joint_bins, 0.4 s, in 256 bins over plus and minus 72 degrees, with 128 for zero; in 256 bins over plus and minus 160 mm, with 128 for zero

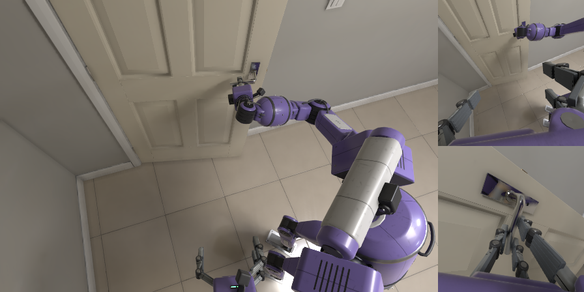R joints 49 56 -19 112 -9 -111 -22, 617 -451 1010, 42 -81 -40, -37 25 -89, 16. L joints -8 78 73 134 -49 71 -16, 363 234 1236, 41 -71 -58, -86 -51 2, 128. Torso joints 438. Camera 388 316 1988, 16 -40 -90, -89 -45 5

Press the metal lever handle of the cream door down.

127 101 139 136 98 119 117 0 128 128 128 128 128 128 128 255 128
